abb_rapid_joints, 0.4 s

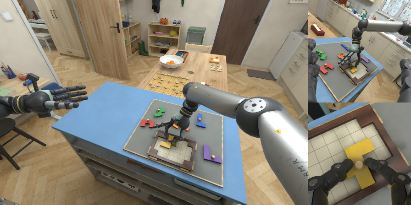R joints 91 -8 -129 41 -63 67 84, 539 50 906, -52 34 -79, 49 87 5, 18, tips 0 -19 145, 23 99 132, 0 16 146, -23 99 132. L joints 8 122 -62 115 65 48 -148, 422 383 1195, 53 -85 -7, -78 -51 35, 126, tips 0 76 145, 23 -74 147, 0 -74 147, -23 -74 147. Torso joints 756. Camera 136 26 1492, 73 20 -65, 26 -96 0
T_ROB_R: MoveAbsJ [91.0,-7.6,-128.8,41.5,-63.3,66.9,83.8], vmax, fine, tool0;
T_ROB_R: g_MoveTo 17.7;
T_ROB_R: Set_thumb [0.0,-19.4,144.6];
T_ROB_R: Set_index [23.0,99.1,132.3];
T_ROB_R: Set_middle [0.0,16.0,146.5];
T_ROB_R: Set_ring [-23.0,99.1,132.3];
T_ROB_L: MoveAbsJ [8.1,122.2,-62.4,115.2,64.6,47.9,-148.1], vmax, fine, tool0;
T_ROB_L: g_MoveTo 126.1;
T_ROB_L: Set_thumb [0.0,75.8,144.9];
T_ROB_L: Set_index [23.0,-74.1,146.5];
T_ROB_L: Set_middle [0.0,-74.1,146.5];
T_ROB_L: Set_ring [-23.0,-74.1,146.5];
Set_torso [756.1];

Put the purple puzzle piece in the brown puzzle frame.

T_ROB_R: MoveAbsJ [93.4,-5.6,-126.0,44.7,-65.8,65.6,83.7], vmax, fine, tool0;
T_ROB_R: g_MoveTo 35.5;
T_ROB_R: Set_thumb [0.0,-28.3,144.6];
T_ROB_R: Set_index [23.0,102.3,129.6];
T_ROB_R: Set_middle [0.0,26.7,146.5];
T_ROB_R: Set_ring [-23.0,102.3,129.6];
